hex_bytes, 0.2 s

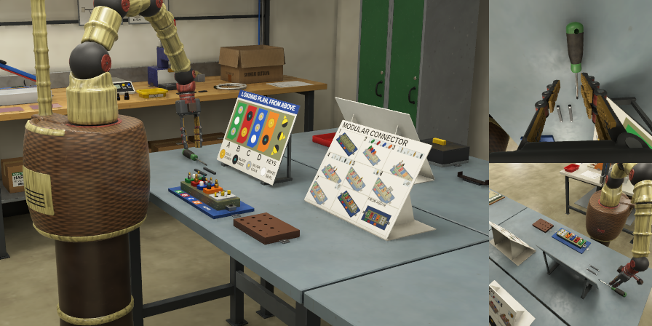R -213 649 2724, 10 98 -18, 88 0 48, 43. Base. Camera 725, 0 26 97, 100 0 0

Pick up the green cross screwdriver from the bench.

9CC8817CB8017E67D8AD1800800800
